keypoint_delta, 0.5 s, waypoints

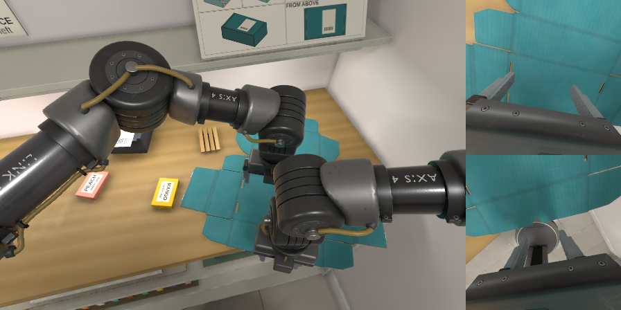R 91 557 148, 2 100 0, 97 -2 -23, 60. L 89 565 349, 2 99 10, 98 0 -22, 110. Base. Camera 1471, -1 79 62, 100 2 0

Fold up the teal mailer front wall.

R493499498496498500496501502 L499501500501499501501499501 B500500500
